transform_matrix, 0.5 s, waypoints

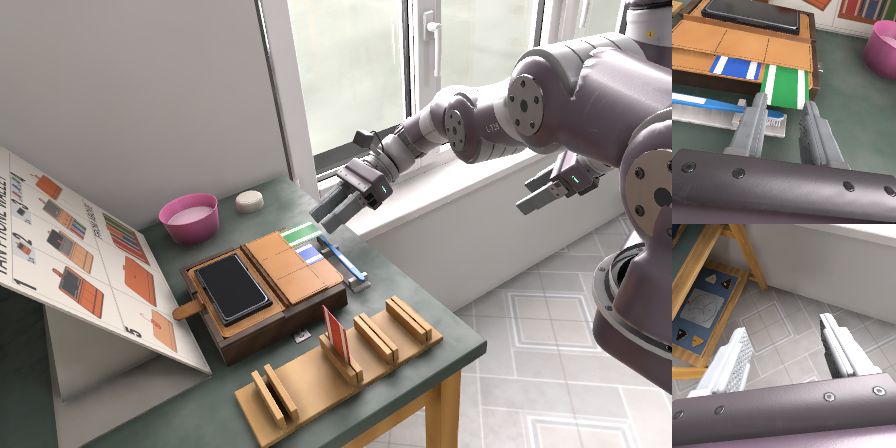R 461 -159 -10, 62 33 -71, 48 -88 1, 69. L 588 228 49, 2 92 -39, 100 -3 -1, 34. Base. Camera -34 528 499, 74 -38 -56, -53 -84 -12
right matrix: 0.621 0.479 0.620 0.461 0.348 -0.878 0.329 -0.159 0.702 0.012 -0.712 -0.010; gripper: 0.069
left matrix: 0.016 1.000 0.021 0.588 0.391 -0.025 0.920 0.228 0.920 -0.007 -0.391 0.049; gripper: 0.034
base: 0.000 0.000 0.000

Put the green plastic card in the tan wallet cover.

right matrix: 0.622 0.479 0.620 0.461 0.349 -0.878 0.328 -0.159 0.701 0.012 -0.713 -0.010; gripper: 0.070
left matrix: 0.020 1.000 0.020 0.590 0.512 -0.027 0.859 0.273 0.859 -0.007 -0.512 0.050
